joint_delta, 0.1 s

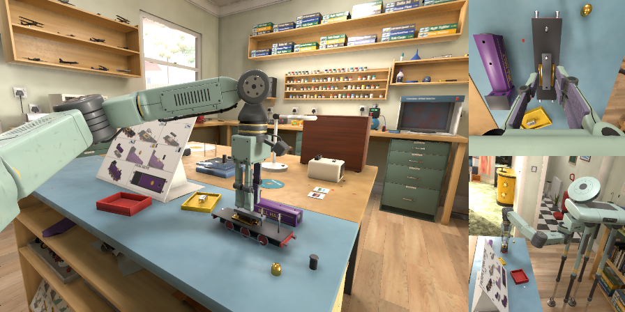R joints -47 102 76 104 75 100 34, 698 -56 91, 0 0 -100, -100 7 0, 32. Torso joints 539. Base. Camera 258 -315 294, 80 56 -20, 57 -82 2

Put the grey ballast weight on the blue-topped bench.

R497486516512515486497500
